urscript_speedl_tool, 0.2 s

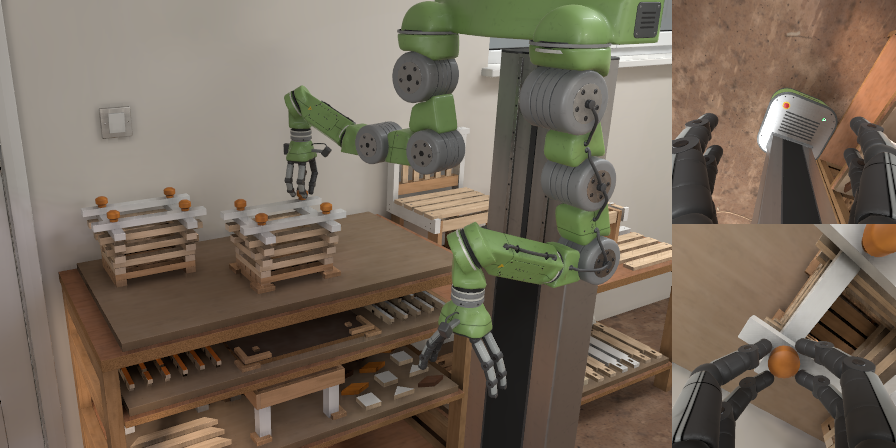R -94 543 1856, 1 100 0, -39 0 -92, 22, tips 19 -19 146, 18 19 147, -18 19 147, -18 -19 146. L 242 681 1115, 0 100 0, -77 0 63, 126, tips 18 74 147, 18 -74 147, -18 -74 147, -18 74 147. Base. Camera 770, 0 33 95, 100 -1 0

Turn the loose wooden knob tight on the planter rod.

speedl(in_tool([0.000, 0.001, 0.000, 0.01, -0.01, -2.10]), a=5) # right
rq_move(210) # right
set_thumb([0.000, 0.000, 0.000]) # right
set_index([0.000, 0.000, 0.000]) # right
set_middle([0.000, 0.000, 0.000]) # right
set_ring([0.000, 0.000, 0.000]) # right
speedl(in_tool([0.000, 0.000, 0.000, 0.00, 0.00, 0.00]), a=5) # left
rq_move(0) # left
set_thumb([0.000, 0.000, 0.000]) # left
set_index([0.000, 0.000, 0.000]) # left
set_middle([0.000, 0.000, 0.000]) # left
set_ring([0.000, 0.000, 0.000]) # left
set_base([0.000, 0.000, 0.00])
